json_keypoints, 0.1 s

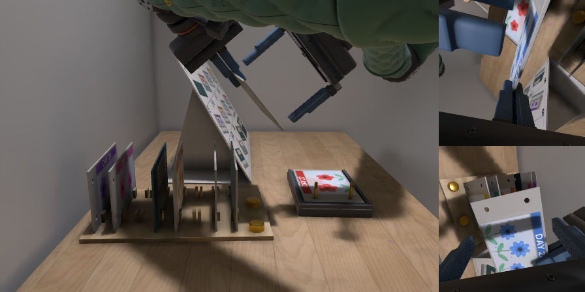R 686 0 1016, 76 11 -64, 63 10 77, 110. L 748 -70 1026, -52 -46 -72, 77 11 -63, 2. Base. Camera 732 635 1092, 6 -96 -26, -100 -6 -1
{"right": {"points": [595.1, -13.7, 1093.3, 645.3, -7.1, 966.6, 727.3, 6.2, 1066.3]}, "left": {"points": [810.6, -14.7, 1112.2, 756.1, -68.6, 1019.2, 739.2, -71.0, 1033.1]}, "base": [0.0, 0.0, 0.000]}

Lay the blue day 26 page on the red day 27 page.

{"right": {"points": [596.8, -13.5, 1091.5, 647.4, -6.7, 964.9, 729.1, 6.6, 1064.9]}, "left": {"points": [809.8, -14.9, 1112.7, 753.9, -68.7, 1020.6, 738.6, -70.9, 1033.3]}}
